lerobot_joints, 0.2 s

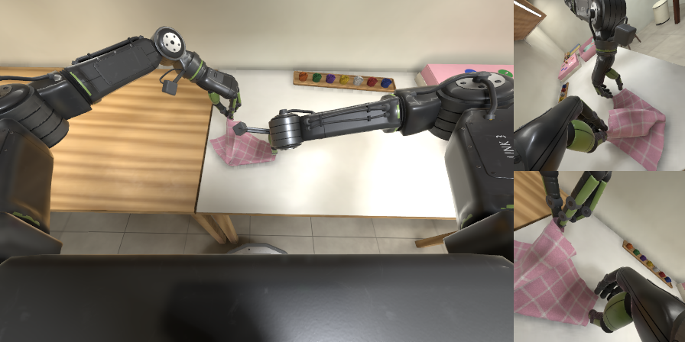R joints 81 25 -108 110 37 -79 105, 461 -57 34, -1 0 -100, 99 -12 -1, 28, tips 15 25 124, 21 69 125, 4 69 125, -13 69 122, -27 71 109. L joints 77 33 -84 73 117 -62 -63, 528 81 105, 0 -8 -100, 5 100 -8, 0, tips 14 -39 124, 22 -51 126, 4 -45 123, -13 -47 122, -28 -49 109. Torso joints 398. Base. Head 0 62. Camera 88 0 568, 47 0 -88, 0 -100 0
{"right_j1.pos": 81.0, "right_j2.pos": 25.5, "right_j3.pos": -108.0, "right_j4.pos": 110.5, "right_j5.pos": 37.2, "right_j6.pos": -79.2, "right_j7.pos": 104.7, "right_grip.pos": 30, "right_thumb_x.pos": 15.1, "right_thumb_y.pos": 25.3, "right_thumb_z.pos": 124.4, "right_index_x.pos": 21.1, "right_index_y.pos": 68.6, "right_index_z.pos": 125.2, "right_middle_x.pos": 3.9, "right_middle_y.pos": 68.7, "right_middle_z.pos": 125.3, "right_ring_x.pos": -12.7, "right_ring_y.pos": 69.1, "right_ring_z.pos": 121.7, "right_little_x.pos": -27.4, "right_little_y.pos": 70.7, "right_little_z.pos": 109.0, "left_j1.pos": 77.4, "left_j2.pos": 32.8, "left_j3.pos": -84.4, "left_j4.pos": 73.5, "left_j5.pos": 116.5, "left_j6.pos": -62.3, "left_j7.pos": -62.9, "left_grip.pos": 0, "left_thumb_x.pos": 14.4, "left_thumb_y.pos": -39.2, "left_thumb_z.pos": 124.3, "left_index_x.pos": 21.5, "left_index_y.pos": -50.6, "left_index_z.pos": 125.8, "left_middle_x.pos": 4.0, "left_middle_y.pos": -45.2, "left_middle_z.pos": 123.1, "left_ring_x.pos": -12.9, "left_ring_y.pos": -46.7, "left_ring_z.pos": 121.5, "left_little_x.pos": -27.9, "left_little_y.pos": -49.1, "left_little_z.pos": 109.3, "t1.pos": 398.0, "forward.pos": 0.0, "left.pos": 0.0, "turn_left.pos": 0.0, "pan.pos": -0.1, "tilt.pos": 61.9}

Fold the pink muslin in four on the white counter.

{"right_j1.pos": 79.7, "right_j2.pos": 25.4, "right_j3.pos": -108.4, "right_j4.pos": 109.4, "right_j5.pos": 36.0, "right_j6.pos": -78.6, "right_j7.pos": 105.3, "right_grip.pos": 30, "right_thumb_x.pos": 15.1, "right_thumb_y.pos": 24.7, "right_thumb_z.pos": 125.0, "right_index_x.pos": 21.2, "right_index_y.pos": 68.3, "right_index_z.pos": 125.8, "right_middle_x.pos": 3.9, "right_middle_y.pos": 68.9, "right_middle_z.pos": 125.4, "right_ring_x.pos": -13.0, "right_ring_y.pos": 68.6, "right_ring_z.pos": 121.6, "right_little_x.pos": -28.0, "right_little_y.pos": 70.0, "right_little_z.pos": 109.2, "left_j1.pos": 77.4, "left_j2.pos": 32.8, "left_j3.pos": -84.4, "left_j4.pos": 73.5, "left_j5.pos": 116.6, "left_j6.pos": -62.3, "left_j7.pos": -62.9, "left_grip.pos": 0, "left_thumb_x.pos": 17.1, "left_thumb_y.pos": -56.7, "left_thumb_z.pos": 117.8, "left_index_x.pos": 19.9, "left_index_y.pos": -39.2, "left_index_z.pos": 121.6, "left_middle_x.pos": 4.1, "left_middle_y.pos": -44.3, "left_middle_z.pos": 122.6, "left_ring_x.pos": -13.0, "left_ring_y.pos": -46.6, "left_ring_z.pos": 121.5, "left_little_x.pos": -27.7, "left_little_y.pos": -49.7, "left_little_z.pos": 109.3, "t1.pos": 398.0, "forward.pos": 0.0, "left.pos": 0.1, "turn_left.pos": 0.0, "pan.pos": -0.1, "tilt.pos": 61.9}
